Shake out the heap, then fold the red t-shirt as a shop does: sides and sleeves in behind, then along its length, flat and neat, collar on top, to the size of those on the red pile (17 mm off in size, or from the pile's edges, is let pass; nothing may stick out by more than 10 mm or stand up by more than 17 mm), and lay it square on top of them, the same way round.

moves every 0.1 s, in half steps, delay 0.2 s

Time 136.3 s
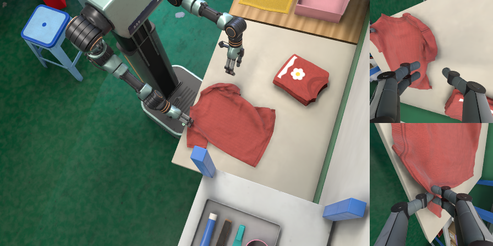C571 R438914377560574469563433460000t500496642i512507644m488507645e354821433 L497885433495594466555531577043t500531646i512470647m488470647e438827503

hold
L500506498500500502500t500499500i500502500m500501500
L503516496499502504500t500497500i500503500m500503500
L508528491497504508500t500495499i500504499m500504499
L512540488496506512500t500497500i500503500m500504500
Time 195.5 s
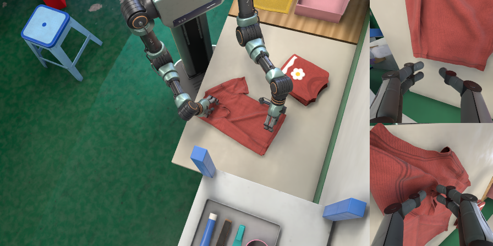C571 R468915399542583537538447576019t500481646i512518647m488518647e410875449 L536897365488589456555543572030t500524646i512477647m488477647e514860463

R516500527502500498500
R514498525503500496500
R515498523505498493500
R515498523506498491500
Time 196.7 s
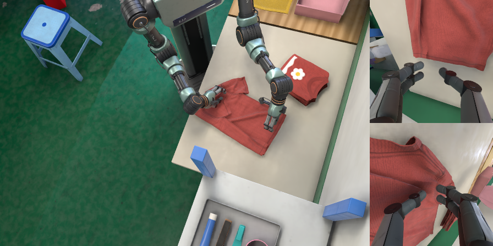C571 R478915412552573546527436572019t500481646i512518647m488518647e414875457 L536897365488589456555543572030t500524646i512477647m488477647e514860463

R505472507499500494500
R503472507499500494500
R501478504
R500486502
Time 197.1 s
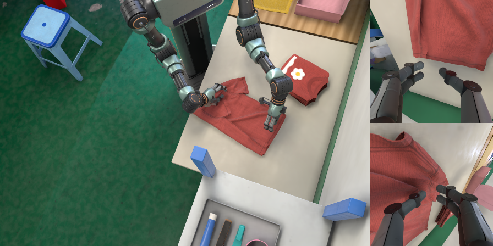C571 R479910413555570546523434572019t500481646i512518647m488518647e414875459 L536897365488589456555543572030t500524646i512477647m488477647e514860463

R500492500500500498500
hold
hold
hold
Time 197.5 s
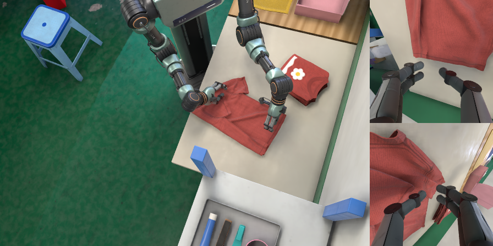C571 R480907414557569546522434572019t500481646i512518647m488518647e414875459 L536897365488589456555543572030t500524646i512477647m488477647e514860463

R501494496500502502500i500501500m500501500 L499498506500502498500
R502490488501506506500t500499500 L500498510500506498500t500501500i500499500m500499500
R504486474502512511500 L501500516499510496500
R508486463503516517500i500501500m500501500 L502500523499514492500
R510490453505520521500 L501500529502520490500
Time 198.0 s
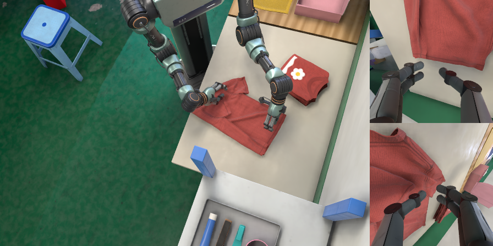C571 R480906412556569545524434571020t500481646i512518647m488518647e414875458 L536897366488589456557543570030t500524646i512477647m488477647e514860464

R511492447507524521500 L503500533502522488500
R512496441505528521500 L502502537502522488500
R510498441505528521500t500499500i500501500m500501500 L502500537502522488500
R509498445505526521500 L502498535502522490500
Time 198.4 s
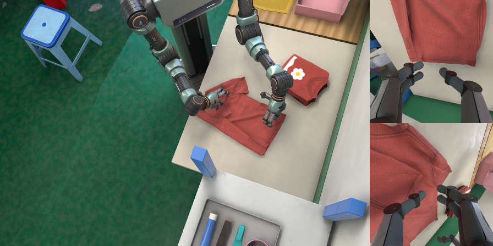C571 R482904402553575540543436564022t500480646i512519647m488519647e418873450 L537897371488590458568538562031t500525646i512476647m488476647e513863467

R511498445503528521500t500499500 L502498535502524490500t500501500i500499500
R513500447501528518500 L502500537502524488500
R515500448501528516500t500499500i500501500m500501500 L500498536502524488500
R514500450501528516500 L500498538502524490500
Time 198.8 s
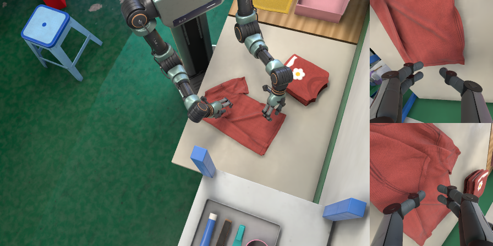C571 R484905390548582533564442551023t500479646i512520647m488520647e422871441 L537898378489591461581532550031t500525646i512476647m488476647e512865471

R516500450501528516500t500499500 L500498536502522490500m500499500
R518498452502526514500 L498498536502522490500
R520498453502526514500i500501500 L498496538502524490500
R519498457502528514500 L498496538502524490500
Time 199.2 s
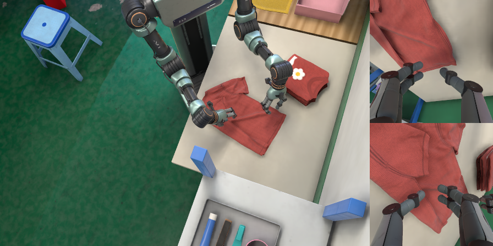C571 R487905378543587525580450535025t500479646i512520647m488521647e426867433 L538898386490593464590524535033t500526646i512476647m488476647e511868476

R521496459500528512500t500499500m500501500 L498496538504524490500t500501500i500499500m500499500
R523494461498526512500 L498496538504524490500
R527494462498526512500 L498496540502524490500
R528492464498526510500 L498496540501524492500
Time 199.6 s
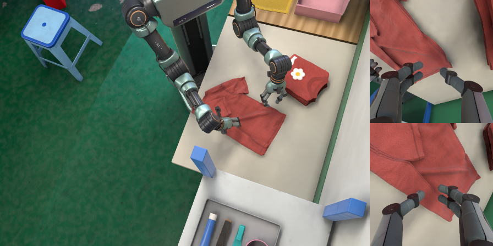C571 R491905368538591519590459517026t500478646i512521647m488521647e431862426 L538897394490594467597517519033t500526646i512475647m488475647e510870481

R526492468499524508500t500499500i500501500m500501500 L498494538503524492500
R527490470499524508500 L496494538503524492500
R527488470498524510500 L496494538502524490500
R525488474497522508500 L494494536501522492500
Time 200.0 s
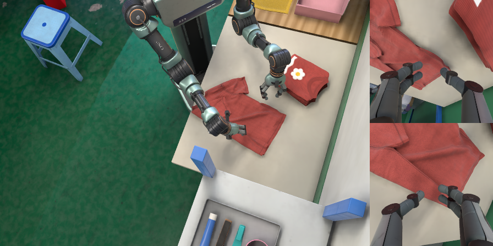C571 R497904359534593511594466499027t500477646i512522647m488522647e436857421 L538897402491595470599510501035t500526646i512475647m488475647e510872486

R522490479497520506500t500499500i500501500 L495494532503518494500m500499500
R516492488497514504500 L496496522503512496500
R509492493498508502500 L498496514501508496500
R503496496 L499498508
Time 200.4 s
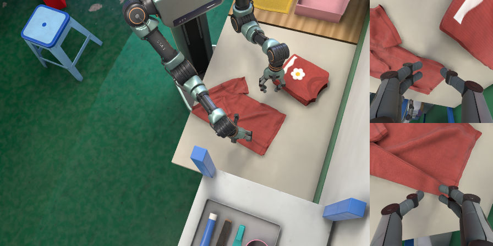C571 R502903353529595505595472484029t500476646i512522647m488522647e441850417 L537896410491596473599505485035t500526646i512475647m488475647e508873490

hold
R498498502500500500500
hold
hold
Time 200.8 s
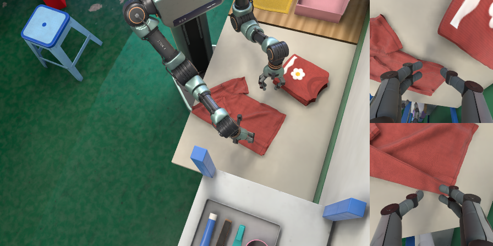C571 R504902352529596503594472481030t500476646i512523647m488522647e442849416 L537896411492596473598503482035t500526646i512475647m488474647e508873491

B500496504
B501490512
B502482522
B503475531
B504468539
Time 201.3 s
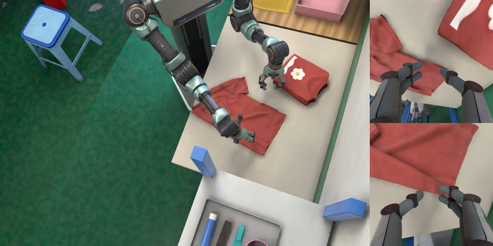C571 R505902352528596504595473482030t500476646i512523647m488522647e442849415 L537896412492596473599503483035t500526646i512475647m488474647e507873491

B505462547
B506456554
B507452560
B508446567
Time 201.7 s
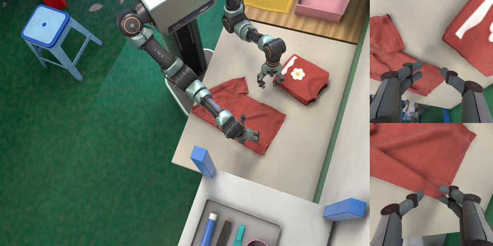C571 R510902352528596507596473493030t500476646i512523647m488522647e441849408 L535896415495596472600503495035t500526646i512475647m488474647e496873490

B509443571
B510439576
B511436580
B511434582
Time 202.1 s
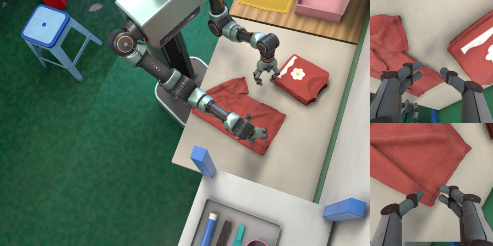C571 R519902354526596512595473511030t500476646i512523647m488522647e441849395 L532896421501596472599503514035t500526646i512475647m488474647e479873487

B511434582
B511433583
B511433583
B510435580
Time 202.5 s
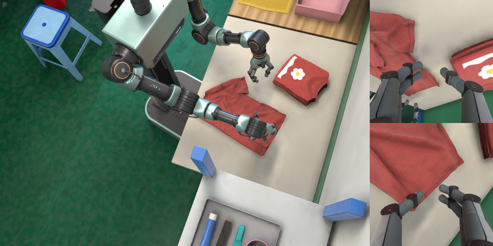C571 R530902358522596518590472534030t500476646i512523647m488522647e444849379 L526896426508596473593503537035t500526646i512475647m488474647e459873478

B510438578
B510441575
B509443572
B508447565
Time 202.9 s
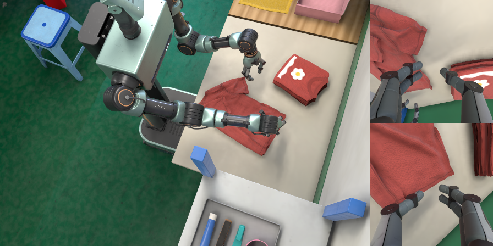C571 R539902364517596523579472555030t500476646i512523647m488522647e451849365 L519896430514596476581503558035t500526646i512475647m488474647e442873464

B507452559
B506458552
B504465544
B503471536
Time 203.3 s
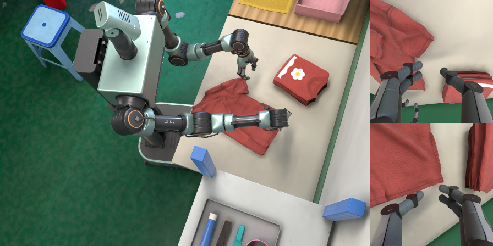C571 R546902372513596526567472569030t500476646i512523647m488522647e459849354 L513896432518596479568503573035t500526646i512475647m488474647e431873450

B502478528
B502485519
B501491511
hold
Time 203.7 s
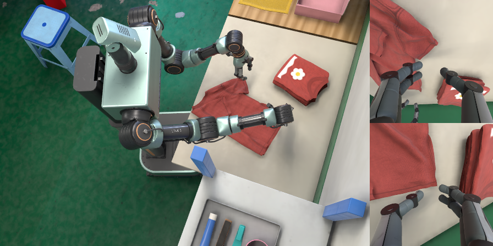C571 R549902376509596527558472576030t500476646i512523647m488522647e464849350 L510896432521596481559503581035t500526646i512475647m488474647e425873441

hold
R498496502
hold
hold
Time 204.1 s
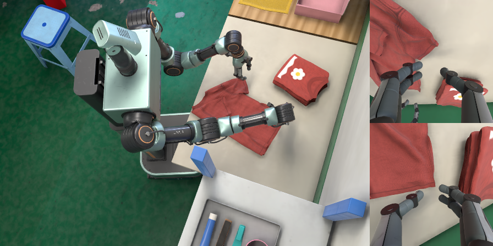C571 R549902377509596527557472577030t500476646i512523647m488522647e465849349 L509896432521596482558503582035t500526646i512475647m488474647e425873440

hold
R498502500 L498502500
R498516500e502516498 L498516500e502518500
R496532499e502534498 L498532500e504536501
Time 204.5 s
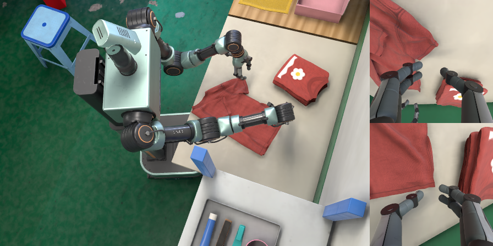C571 R549902378509596527557472577030t500476646i512523647m488522647e465849349 L509896433521596481558503582035t500526646i512475647m488474647e425873440

R496542499e502542498 L498542500e504544501
R500540500e504538499 L500540500e502542500
R498532500e504536501 L498534500e504538501
R496516499e502522500 L498518500e504524501
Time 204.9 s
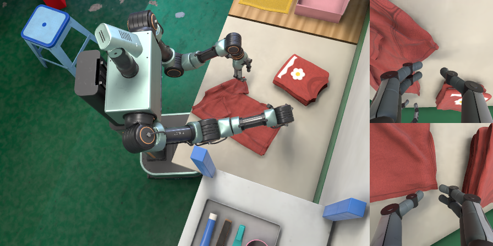C571 R549909378509596527557473577030t500476646i512523647m488522647e465855349 L509902433521596481558503582035t500526646i512475647m488474647e424879440

hold
R498498500
hold
hold
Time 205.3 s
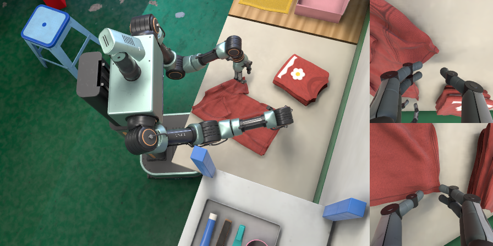C571 R549913378509596527557472577030t500476646i512523647m488522647e465860349 L509907433521596482558503582035t500526646i512475647m488474647e425885440

R498498502498502502500 L494502499m500501500
R495500505497504504500t500501500i500499500 L490508496500500502500
R490500511495508505500 L485514495499500504500
R488504514490512509500 L479520494501500506500t500499500i500501500m500501500
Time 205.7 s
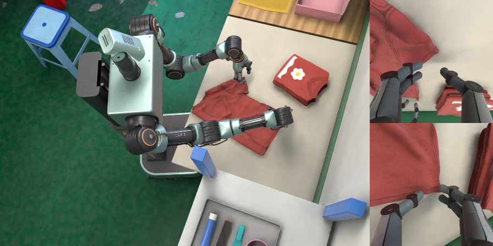C571 R549913378509596527558473577030t500476646i512523647m488522647e465860349 L509907433521596482558503582035t500526646i512475647m488474647e424885440

R487504516488516512500 L479524494501500506500
R490506513488516512500 L483524495499500506500
R492508509490512511500 L488522496499500506500
R495508503493508507500 L494520497501500504500
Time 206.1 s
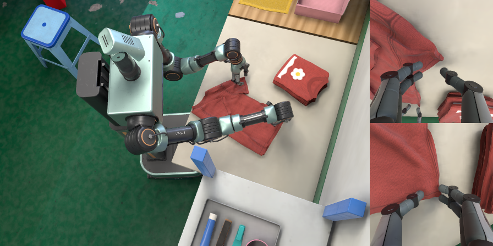C571 R547914380504598520565482574029t500477646i512522647m488522647e467857352 L505911432517597482557505582034t500526646i512475647m488475647e421885438

R498508500495506503500 L498518498
R498508498498506502500 L498516498
R498508500497504504500 L498512500
R498506500497504504500 L498508500502500502500
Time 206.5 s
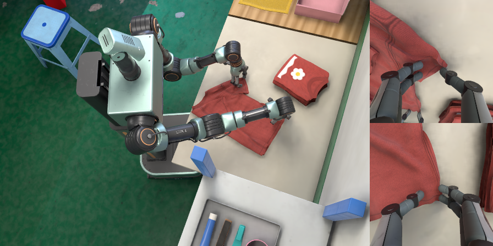C571 R547917382500599515571490569028t500477646i512522647m488522647e469853354 L504916431514597482557507582033t500526646i512475647m488475647e420885438

R498504500498502502500 L498506500
hold
R498500500 L498500500
hold
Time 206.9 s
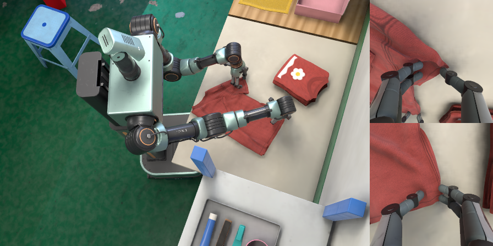C571 R547918382498599513573493568028t500477646i512522647m488522647e471851353 L504919431513598483557507582033t500525646i512475647m488475647e420885438

hold
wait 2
R496498497 Lt500501500
hold
Lt500501500
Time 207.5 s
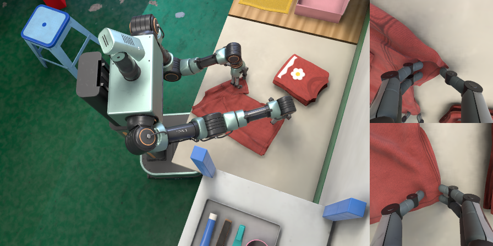C571 R547919382498599513573493568028t500477646i512522647m488522647e471851353 L504919431513598483557507582033t500525646i512475647m488475647e420885438

R496498499 Lt500501500
Lt500501500
Lt500501500
hold
R496500499
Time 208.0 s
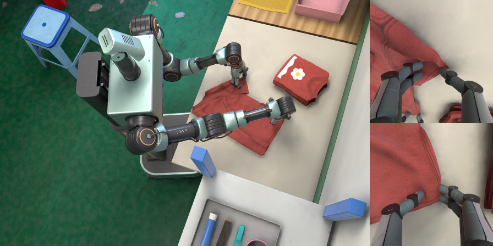C571 R547919381498599513573493568028t500477646i512522647m488522647e471851353 L504919431513598483557507582033t500526645i512475647m488475647e420885438

R496502499 L500502500
R498504500
R498504500 L498502500
Lt500501500
Rt500501500i500499500m500499500 Li500501500m500501500
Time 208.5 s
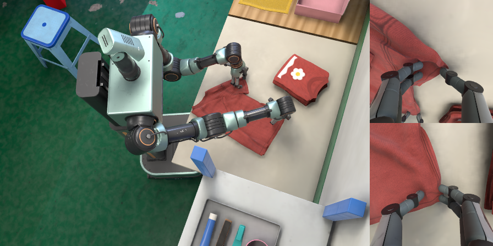C571 R546919381498599513573493568028t500477646i512522647m488522647e471851353 L504919431513598483557507582033t500526645i512475647m488475647e420885438

R496504499t500505499i500496499m500496499 L498504498t500494499i500506499m500506499
Rt500510497i500492498m500492498 Lt500487497i500511497m500511497
Rt500516494i500487496m500487496 L496502497498500502500t500479493i500517495m500516495
R496502497t500519492i500484494m500484494 L496502497t500478490i500519493m500518493
R494502497t500514494i500488496m500487496 L498500498t500486494i500513496m500513496
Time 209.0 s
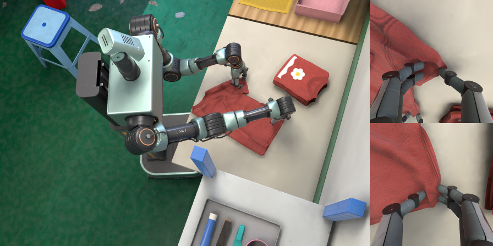C571 R546919381498599513573493568020t500481644i512519646m488519646e471851353 L504919431513598483557507582023t500520644i512480646m488480646e420885438

Rt500507498i500493498m500493498 L499500496498500500500t500496500i500506499m500506499
R494500497t500504500i500496500m500496500 L497500495t500501502i500502501m500501501
R494502497 L496502497t500501502i500501501m500501501
R496504497502500502500 L499504496498500502500t500502502i500500501m500500501
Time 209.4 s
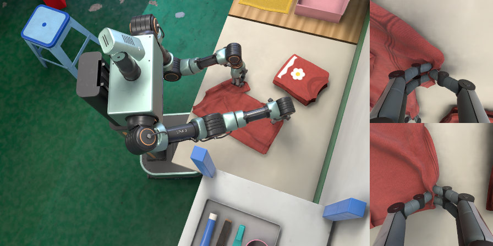C571 R546920381498599513573493568000t500493640i512509643m488509643e470852353 L504920430512597481557508582000t500505639i512493642m488492642e420885438

R496504497i500495499m500495499 L499504496t500501502i500500501m500501501
Lt500500501i500500501
R495504495t500506498i500493498m500493499 L496504497t500497500i500502501m500503500
Rt500510495i500491496m500491497 L497504495498502502500t500493498i500504500m500506498
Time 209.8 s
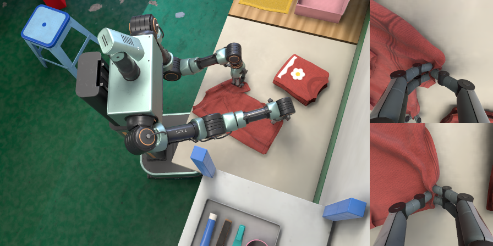C571 R546920381498599513573492568000t500493642i512509644m488509644e471852353 L503920430512597480557510582000t500507641i512494643m488492644e420885438

R495506495t500513494i500488495m500488496 Lt500491496i500506498m500508496
R494506497t500515492i500487494m500487494 L496504497t500487494i500509497m500510496
Rt500516492i500486494m500486494 Lt500485493i500511496m500512495
R493504495t500517491m500486494 L497504495498500502500t500484491i500512495m500513494
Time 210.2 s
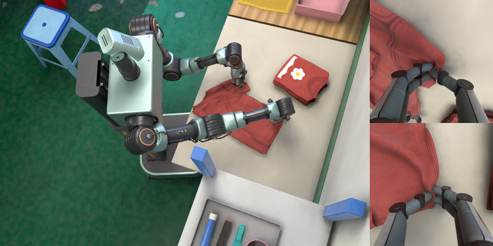C571 R546920381498599514573492568000t500493642i512508645m488508644e470852353 L503920430511597479558511581000t500507642i512494643m488494644e421885439

L497504495t500483490i500513494m500513493
Ri500485493m500485494 Lm500514493
L496502497
hold
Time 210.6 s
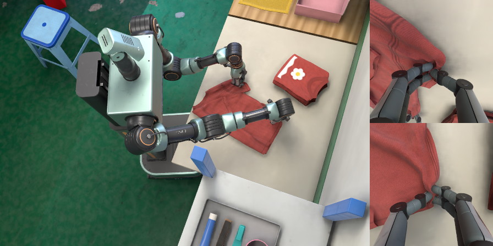C571 R545920380498599514573492568000t500494642i512508645m488508644e470853353 L503920429510597478558512581000t500506642i512495644m488495644e421885439

R496506497 L498504498
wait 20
R494504497502500500500 L498502498
R494502497504500499500 L498498498498500500500
R495496495507500497500 L498492498496500497500
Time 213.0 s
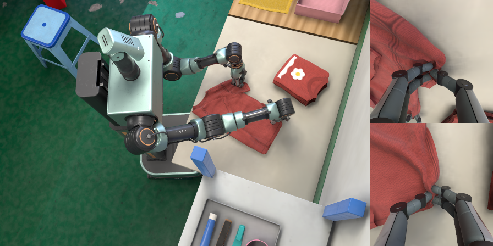C571 R545920380498599514573492568000t500494642i512507645m488507644e470853353 L503920429510597478557512581000t500506642i512495643m488495644e421885439

R495492495511498496500t500517490 L496486497496502497500
R493488493513496492500 L494480497494502497500
R493484491516496490500m500485493 L495476495495500495500
R493484491516498490500 L495478495495500495500
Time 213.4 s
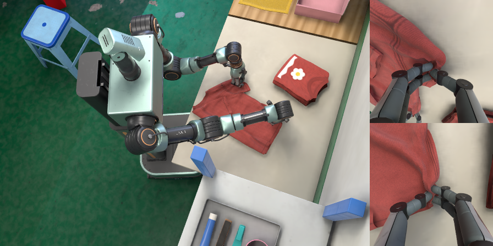C571 R545919380500598519573487567000t500494642i512507645m488507645e467857352 L503918429511597476558513580000t500506642i512495644m488495644e420886439

R493484491516498490500 L493478491494502497500
R491488490516496488500 L493478491492502497500
R492490489518496489500 L492478489490502496500
R492492487518498489500 L490480488488502498500
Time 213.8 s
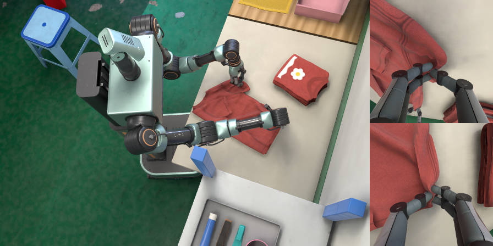C571 R544916378506595529570475567000t500494642i512507645m488507645e461864349 L502914428513595472559515579000t500506642i512495644m488495644e419886440

R492492487518498489500 L488480484488502498500
R492494487516498488500 L488482484490502498500
R492494489516498490500 L488484486492502499500
R493496491511500494500 L492490489494502499500
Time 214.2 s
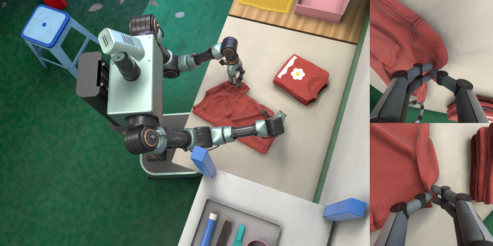C571 R543914376514590542566460564000t500494642i512507645m488507645e455870344 L500910425515592465560520577000t500506642i512495644m488495644e418886442

R495498495507500497500 L495494493
hold
hold
L498498500
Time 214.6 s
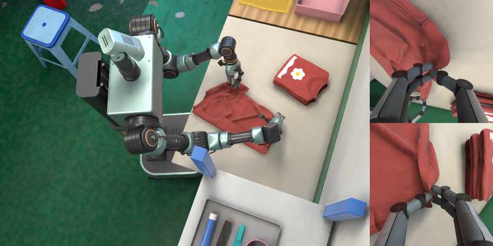C571 R542914375518585549563452561000t500494642i512507645m488507645e452873341 L499907422515591461561523576000t500506642i512495644m488495644e417886442

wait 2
R500498502
R501498504 B498498500
R505498507 B497496500
R505496509 B496494500
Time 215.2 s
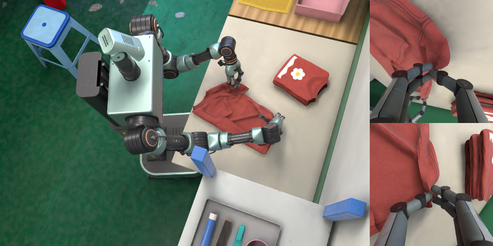C571 R542914375518585549563451561000t500494642i512507645m488507645e452873341 L498907422515591461561523576000t500506642i512495644m488495644e417886442

R506496511 B495493500
R510500514 B494492500
R511498518 B493491500
R511498520 B493490500
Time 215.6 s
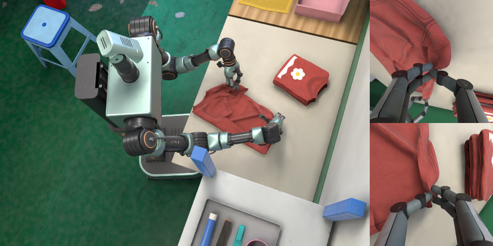C571 R542914375518585549563451561000t500494642i512507645m488507645e452872340 L497907420515591461561523576000t500506642i512495644m488495644e415886440

R515498523 B492489500
R515498523 B491489500
R516496525 B490488500
R514496527 B490487500
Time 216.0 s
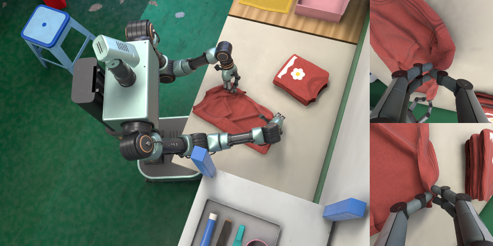C571 R542914375518585549563452561000t500494642i512507645m488507645e452869338 L494907416515591461561523576000t500506642i512495644m488495644e412886435

R514496525 B491487500
R518500525 B491487500
R518498525 B490486500
R518498527 B490487500
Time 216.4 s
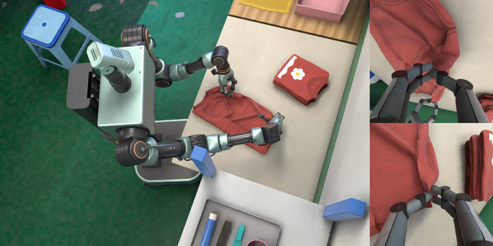C571 R541914375518585549563452561000t500494642i512507645m488507645e452865335 L490907410515591461561523576000t500506642i512495644m488495644e408886430

R514496525500500498500 B491488500
R513496522 B491488500
R515498523 B492488500
R513498520 B492490500
